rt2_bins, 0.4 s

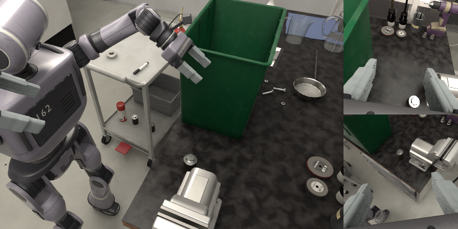R 350 -187 512, 49 53 -69, 72 -69 -2, 94. L 571 213 391, 81 1 -58, 0 -100 -1, 75. Camera 739 -416 870, -27 64 -72, 92 39 0

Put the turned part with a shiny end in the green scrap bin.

0 128 128 128 128 128 128 0 122 91 64 129 128 125 52
